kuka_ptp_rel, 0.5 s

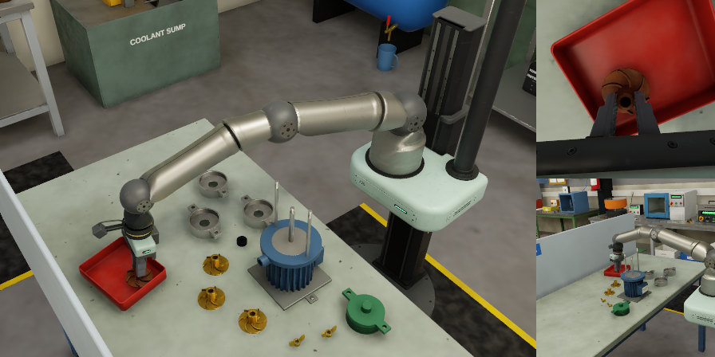R joints 16 71 10 37 -10 65 3, 779 -163 44, 14 -3 -99, -21 -98 0, 20. Torso joints 461. Base. Camera 1121 710 1117, -49 -57 -66, -76 65 1

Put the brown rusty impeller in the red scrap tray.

PTP_REL {A1 -0.12, A2 0.78, A3 -0.01, A4 -1.39, A5 0.01, A6 0.60, A7 -0.11}
GRIP(0.0)
